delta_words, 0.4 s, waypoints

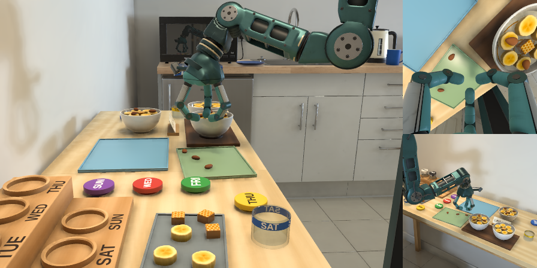R 9 207 887, 3 100 5, 94 -4 35, 25, tips 0 -21 136, 18 10 137, -18 10 137. Base. Camera 1109, 0 26 96, 100 0 0

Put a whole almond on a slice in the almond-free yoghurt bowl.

R right 6 down 33 near 96 tipnear 2 ccw 34 close 1t500501500i500500500m500500500 B500500500
